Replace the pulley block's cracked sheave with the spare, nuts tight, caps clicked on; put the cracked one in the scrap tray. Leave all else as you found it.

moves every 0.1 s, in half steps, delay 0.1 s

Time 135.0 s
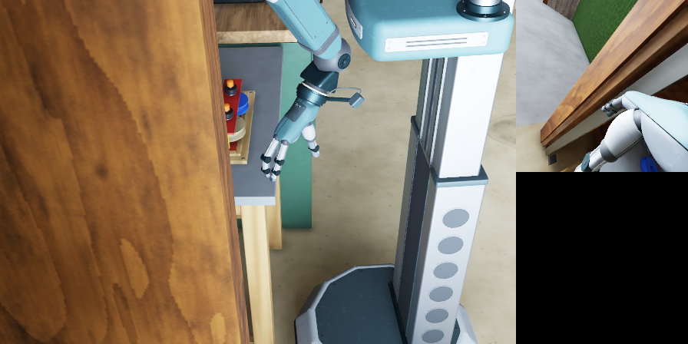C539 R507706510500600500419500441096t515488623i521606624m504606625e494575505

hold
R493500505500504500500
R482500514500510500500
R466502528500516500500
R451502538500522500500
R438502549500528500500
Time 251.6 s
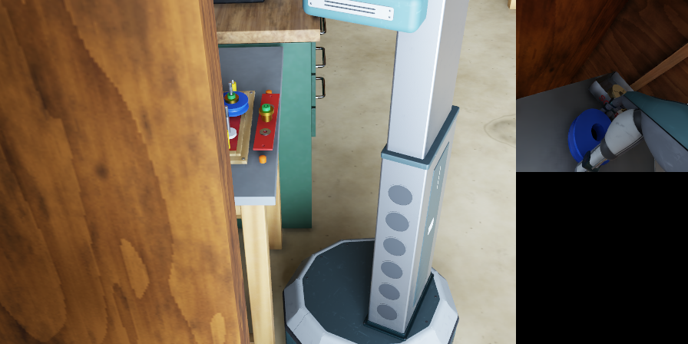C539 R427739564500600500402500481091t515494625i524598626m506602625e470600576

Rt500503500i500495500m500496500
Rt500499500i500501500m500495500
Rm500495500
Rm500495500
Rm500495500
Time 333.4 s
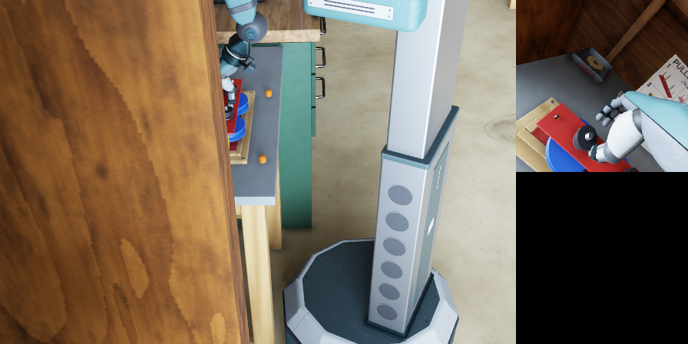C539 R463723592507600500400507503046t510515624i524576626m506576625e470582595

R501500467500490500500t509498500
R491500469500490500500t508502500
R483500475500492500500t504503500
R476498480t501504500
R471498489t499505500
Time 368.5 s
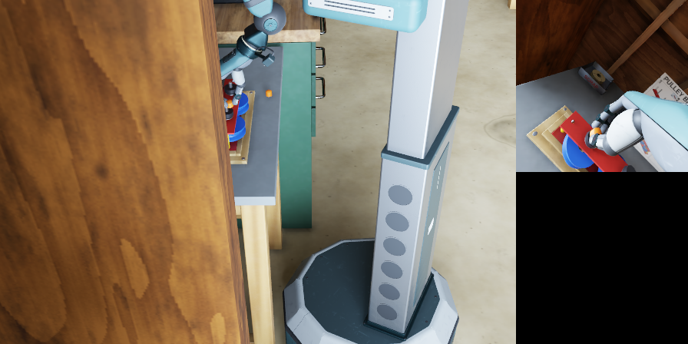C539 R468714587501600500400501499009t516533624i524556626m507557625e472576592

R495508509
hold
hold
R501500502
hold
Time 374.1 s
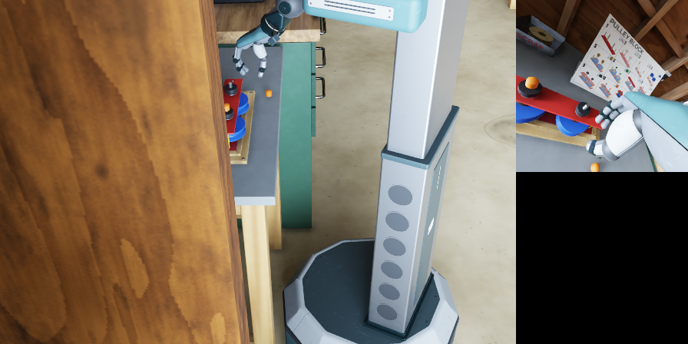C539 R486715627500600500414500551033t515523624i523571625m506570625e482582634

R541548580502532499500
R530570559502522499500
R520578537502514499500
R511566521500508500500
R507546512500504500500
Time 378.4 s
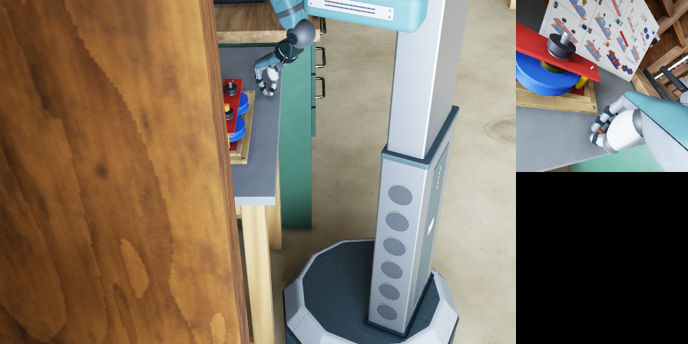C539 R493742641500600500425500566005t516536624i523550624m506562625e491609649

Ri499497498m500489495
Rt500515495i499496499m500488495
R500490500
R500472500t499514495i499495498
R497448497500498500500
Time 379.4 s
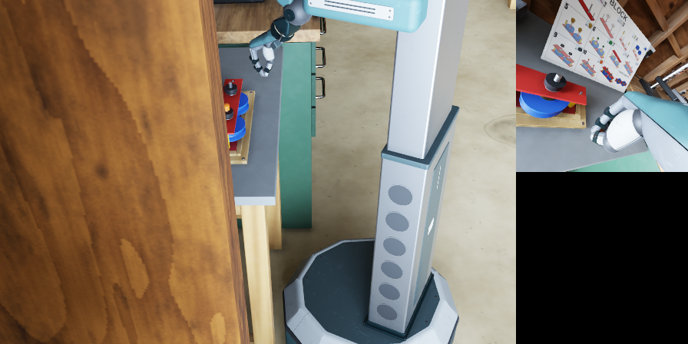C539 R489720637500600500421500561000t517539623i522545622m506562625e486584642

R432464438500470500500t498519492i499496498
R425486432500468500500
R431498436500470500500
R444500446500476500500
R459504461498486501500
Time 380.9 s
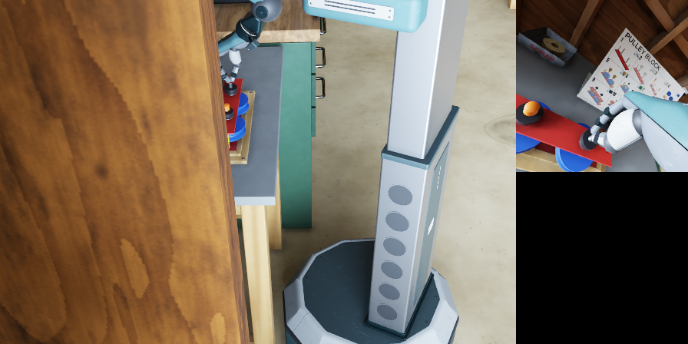C539 R467716617500600500405500532000t514538623i522545622m506562626e475578619

R500508500
R500508500t502520492
hold
hold
R502506499i498495498m499481491
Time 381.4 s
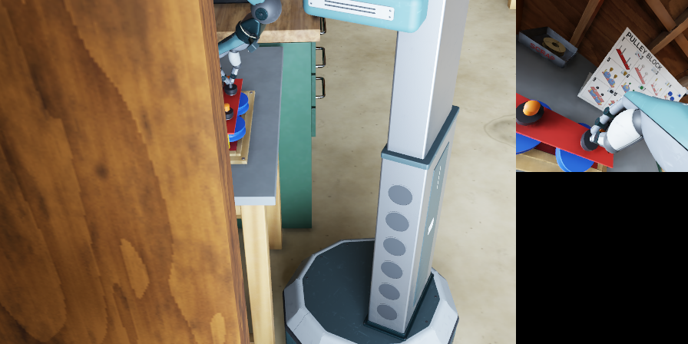C539 R467717617500600500405500532000t514538623i522545622m506562625e475579619

hold
R502504499
R499492498t505518492m499496499
R499486498t505513495i500495498m499499501
R500488500t503495502i502504502m500502504
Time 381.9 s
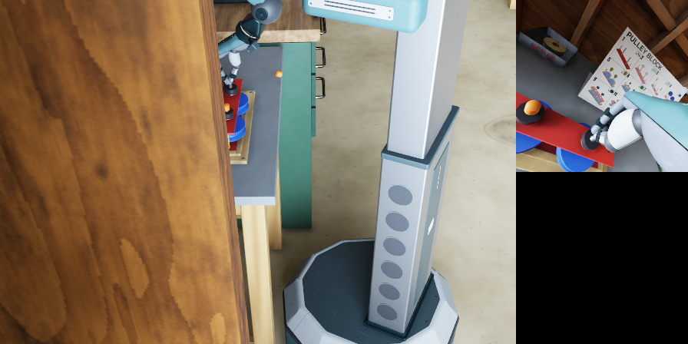C539 R467716617500600500405500532000t512542622i522547624m506552622e476578618

Rm501501503
Rm501499502
Rt502505499i499498499m500499499
Rt502516495i498493497m499495497
Rt503524490i497489495m499491494
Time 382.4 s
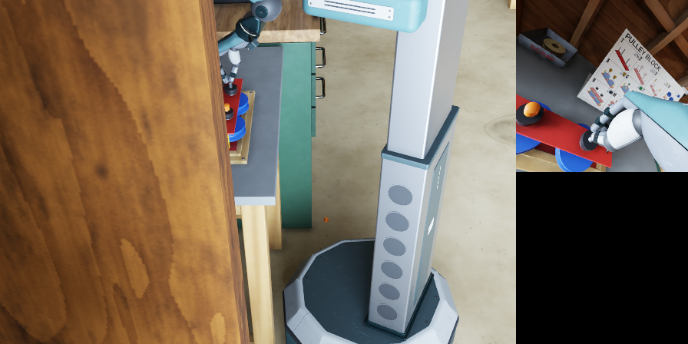C539 R467716617500600500405500532000t515541623i523549625m506551624e476577618

Rt502517493i498491496m499494496
Rt501508497i499495498m500498499
Rt500499500i500499500m500502501
Rt500498500i500501500m500503501
Ri500499500
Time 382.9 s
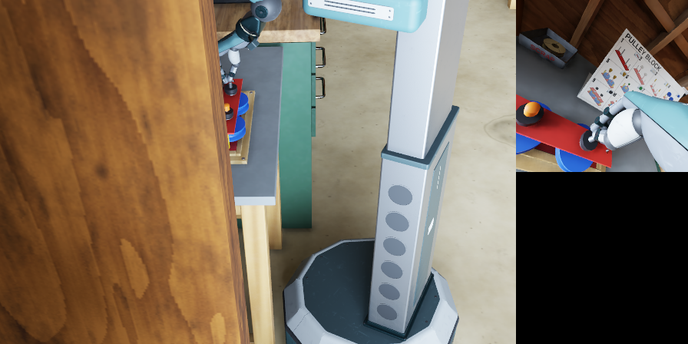C539 R467716617500600500405500532000t515542623i524550625m506552624e476577618

Rm500501501
Rt500502499i499498499m500499500
Rt502513496i497493497m500494498
Rt503521491i496489495m499490495
Rt503516494i498491496m499493496
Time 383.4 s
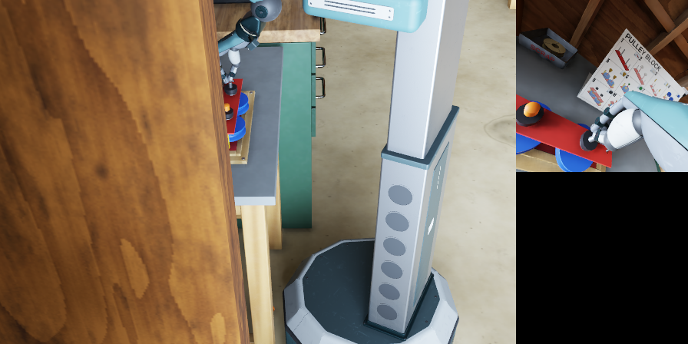C539 R467716617500600500405500532000t514544622i523549625m506551624e476577618

Rt502506497i500495498m499498498
Rt501498501i501500500m500502501
Rt500497500i500501500
R500494500t500497501i500501501m500502501
R500482500t500492501i501507501m501507501
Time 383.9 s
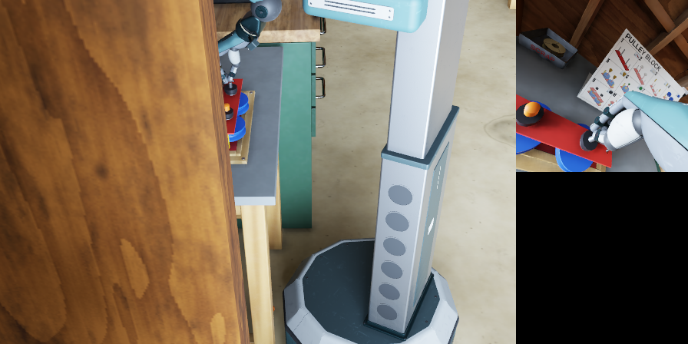C539 R467715617500600500405500532000t514542623i525550625m506553625e476577618

R506474504500502500500t500485502i501515502m501514501
R516478511500504500500t500483501i501519500m500516500
R527488521500510500500i500515500m500511500
R543496534500516500500t501495500i498507499m500505500
R557500545500522500500
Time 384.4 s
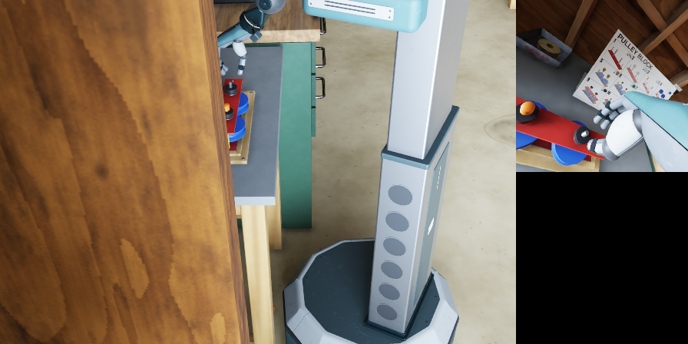C539 R472711621500600500408500538032t514524624i525570626m506570625e479573623

R572500556500528500500
R582500565500532500500
R586500567500536500500
R584500568500536500500
R581500567502538499500
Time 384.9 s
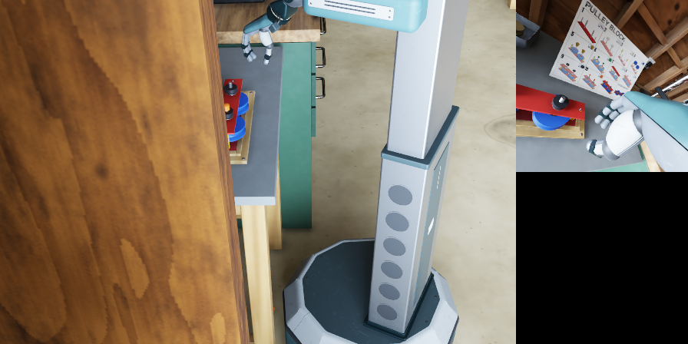C539 R492711637499600500423500563032t515523624i524570626m506570625e489577644

R580500564502538499500
R581500561499538498500
R579500562499538498500
R579500562502536499500
R576500561502536499500
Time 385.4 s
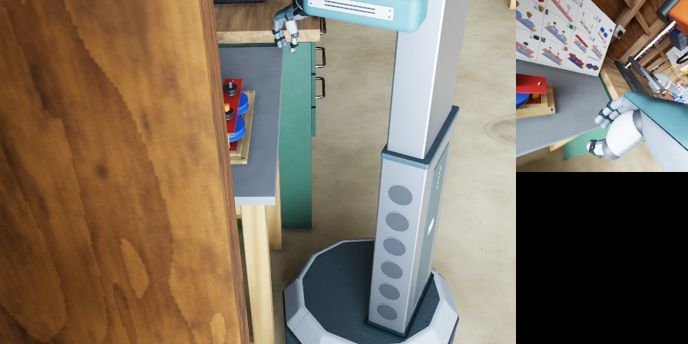C539 R512711652500600500448500585032t515524624i524570626m506570625e510579662

R572500556502534499500
R563500549502528499500
R549500538499520498500
R534500524499514498500
hold
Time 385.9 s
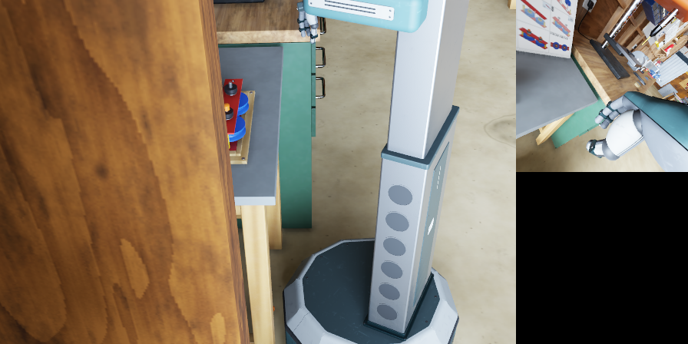C539 R526711663500600499468500595032t515524624i524570626m506570625e527577670

hold
hold
B498500500
B489500500
B475500500
B461500498
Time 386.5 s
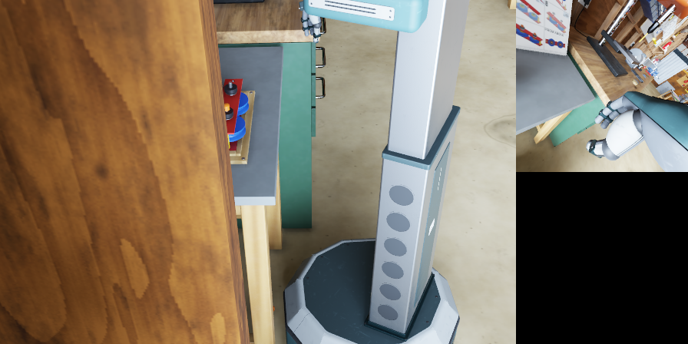C539 R528711662500600500469501595032t515524624i524570626m506570625e532577668

B449500497
R504498498 B441500498
B437500498
R500500500 B438500499
B443500499
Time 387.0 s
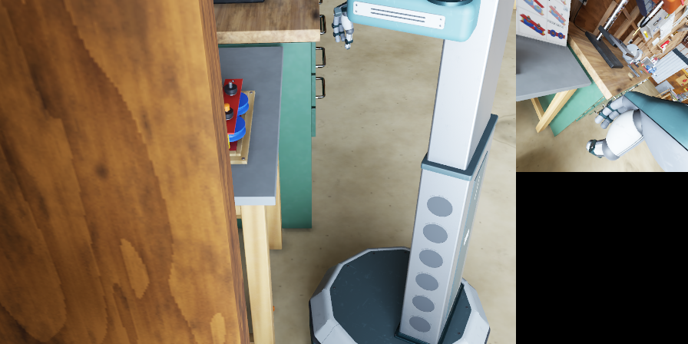C539 R554711648500600500469500595032t515524624i524570626m506570625e558577654

B452500500
B464500499
B478500500
hold
hold
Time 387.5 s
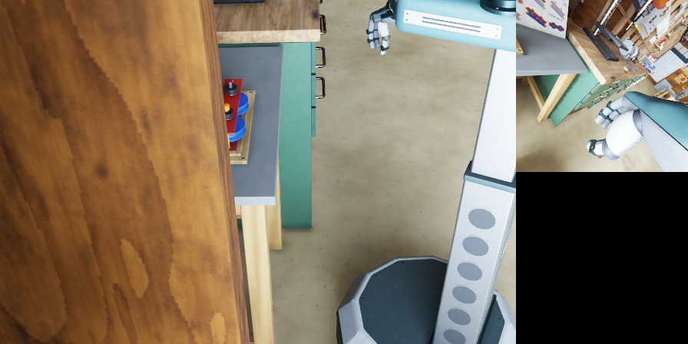C539 R571711639500600500469500595032t515524624i524570626m506570625e573577646

hold
hold
hold
hold
hold
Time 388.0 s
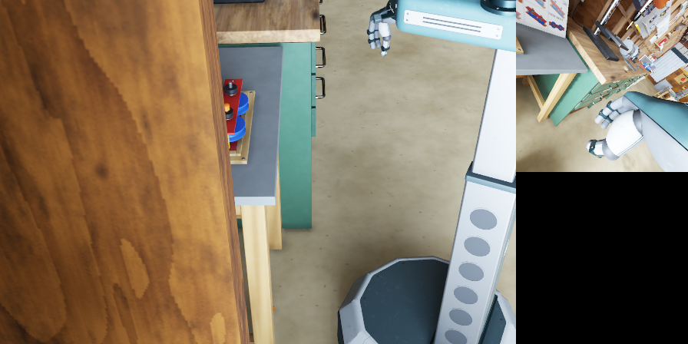C539 R571711639500600500469500595032t515524624i524570626m506570625e573577646

hold
R500502500
R502508499e500508500
R500516500e500516500
R500524500e500524500
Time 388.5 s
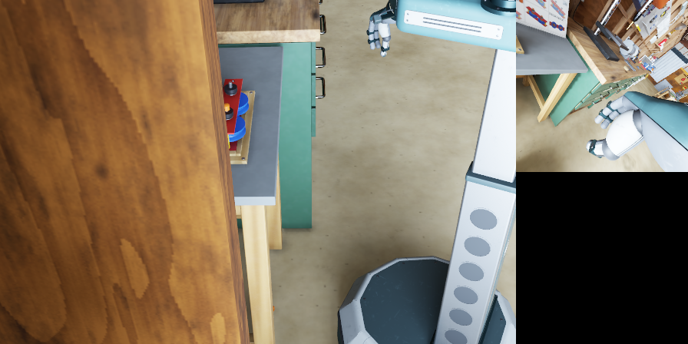C539 R571712639500600500469500595032t515524624i524570626m506570625e572579646

R500530500e500530500
R500538500e500538500
R500544500e500544500
R500550500e501552502
R500552500e499552503
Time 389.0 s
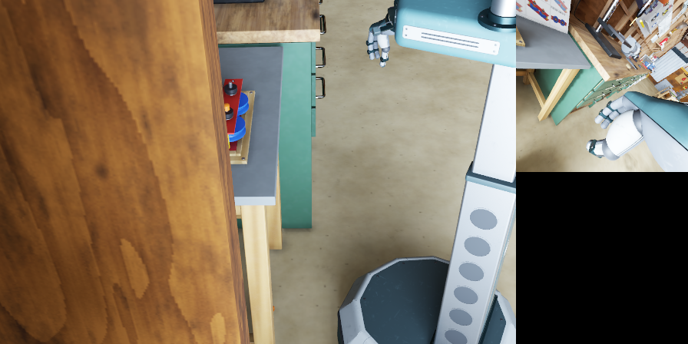C539 R571722639500600500469500595032t515524624i524570626m506570625e572589647

R500548500e501548502
R500546500e500546500
R500546500e500546500
R500546500e500546500
R500544500e500544500
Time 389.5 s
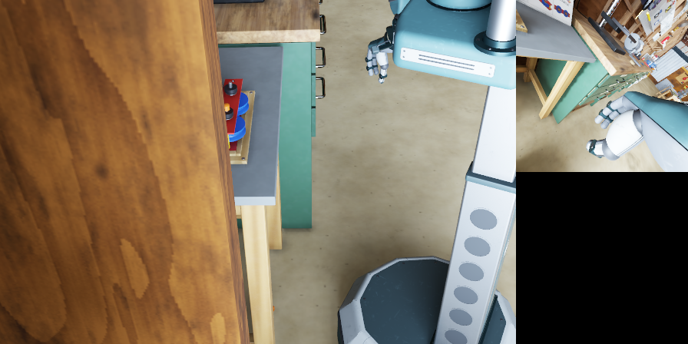C539 R571735639500600500469500595032t515524624i524570626m506570625e572602647

R500544500e500544500
R500546500e500546500
R500546500e500546500
R500544500e500544500
R500540500e500540500
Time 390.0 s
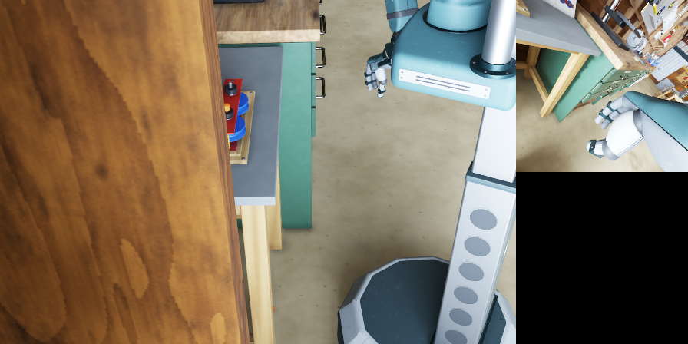C539 R571747639500600500469500595032t515524624i524570626m506570625e572614647

R500540500e500540500
R500540500e500540500
R500540500e500542500
R500536500e500536500
R500534500e500534500
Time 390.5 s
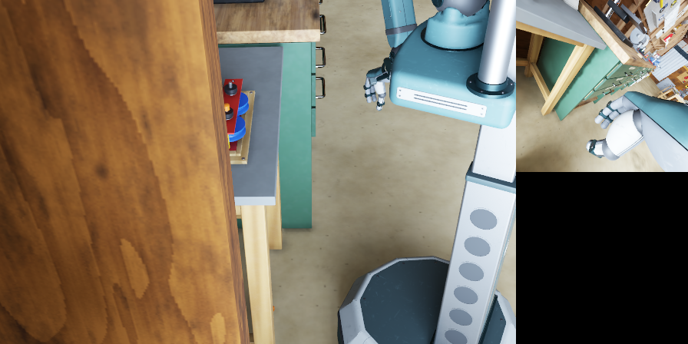C539 R571757639500600500469500595032t515524624i524570626m506570625e572624647

R500532500e502532499
R500536500e502536499
R500542500e500542500
R500544500e500544500
R500544500e500544500
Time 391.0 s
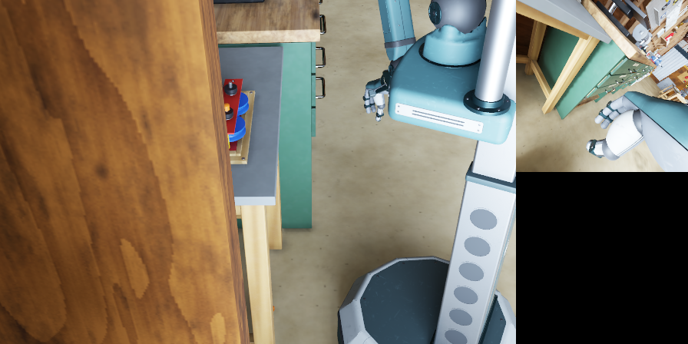C539 R571767639500600500469500595032t515524624i524570626m506570625e572634647

R500544500e500544500
R500544500e500544500
R500544500e500544500
R500542500e500542500
R500540500e500540500
